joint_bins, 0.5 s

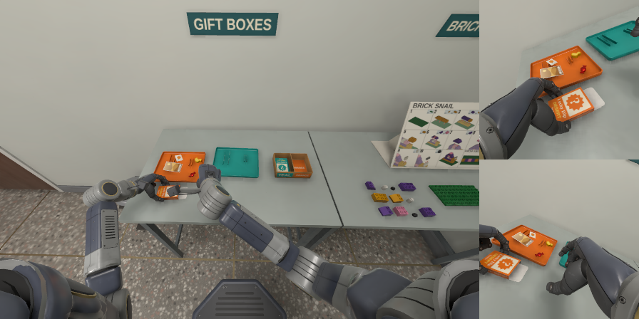R joints -24 24 -34 91 -22 -68 65, 477 147 106, 26 34 -90, 96 0 28, 43, tips 15 7 125, 15 87 126, 6 43 74, -10 41 66, -21 39 60. L joints 72 20 -48 90 44 -72 -15, 485 321 18, 3 -34 -94, -100 -4 -2, 53, tips 15 -11 124, 24 -79 125, 7 -78 125, -10 -40 61, -21 -40 55. Torso joints 590. Base. Head 0 49. Camera 111 2 649, 66 0 -75, 0 -100 0

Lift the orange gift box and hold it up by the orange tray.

128 128 128 128 128 128 128 114 128 128 128 128 128 128 128 128 128 128 128 128 128 128 128 127 137 129 141 130 115 142 101 128 128 128 128 128 128 128 128 128 128 127 125 127 128 126 128 128 128 128 128 128
